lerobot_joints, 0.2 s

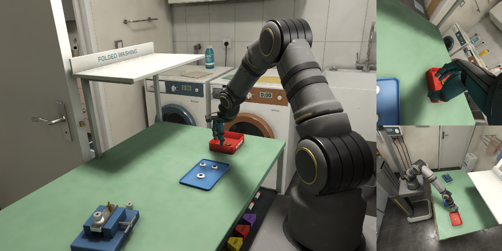R joints 47 35 3 98 -25 11 28, 448 -371 64, 0 -1 -100, 65 -76 1, 37, tips 12 15 104, 20 64 105, 5 64 106. Torso joints 581. Base. Camera 35 534 512, 48 -80 -36, -87 -49 -6
{"j1.pos": 46.8, "j2.pos": 35.1, "j3.pos": 3.5, "j4.pos": 97.6, "j5.pos": -25.4, "j6.pos": 11.2, "j7.pos": 27.8, "grip.pos": 46, "thumb_x.pos": 12.4, "thumb_y.pos": 14.6, "thumb_z.pos": 104.3, "index_x.pos": 20.4, "index_y.pos": 63.8, "index_z.pos": 105.2, "middle_x.pos": 4.9, "middle_y.pos": 64.1, "middle_z.pos": 105.6, "t1.pos": 581.3, "forward.pos": 0.0, "left.pos": 0.0, "turn_left.pos": 0.0}

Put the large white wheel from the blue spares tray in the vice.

{"j1.pos": 26.1, "j2.pos": 27.7, "j3.pos": -12.2, "j4.pos": 111.5, "j5.pos": -26.9, "j6.pos": 5.9, "j7.pos": 39.8, "grip.pos": 46, "thumb_x.pos": 12.5, "thumb_y.pos": 14.4, "thumb_z.pos": 104.3, "index_x.pos": 20.3, "index_y.pos": 63.9, "index_z.pos": 105.2, "middle_x.pos": 4.9, "middle_y.pos": 64.3, "middle_z.pos": 105.6, "t1.pos": 581.3, "forward.pos": 0.0, "left.pos": 0.0, "turn_left.pos": 0.0}
